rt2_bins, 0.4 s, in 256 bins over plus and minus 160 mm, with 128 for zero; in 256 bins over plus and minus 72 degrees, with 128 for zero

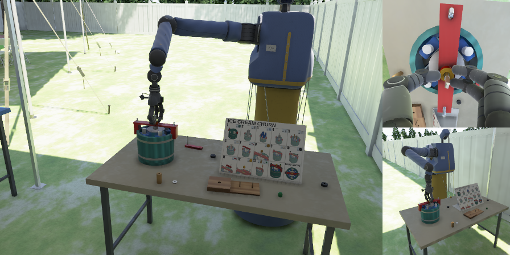R 823 -575 220, -1 -1 -100, -100 -7 1, 20, tips 0 -23 158, 15 21 160, -15 19 160. Base. Camera 2351 190 822, -88 -32 -35, -34 94 1

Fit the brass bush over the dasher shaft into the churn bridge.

0 129 128 128 128 128 128 217 128 124 129 128 132 130 128 131 128 128 128 128
